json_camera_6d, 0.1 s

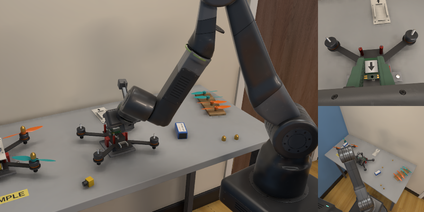R -142 60 1086, -38 30 87, 87 -20 45, 22. Camera 624, 3 -89 -45
{"arm": {"position": [-0.142, 0.060, 1.086], "rotation": [-0.308, -0.932, 0.190, 0.872, -0.197, 0.449], "gripper": 0.022}}

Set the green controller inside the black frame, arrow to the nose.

{"arm": {"position": [-0.141, 0.063, 1.086], "rotation": [-0.308, -0.932, 0.190, 0.872, -0.196, 0.449], "gripper": 0.016}}
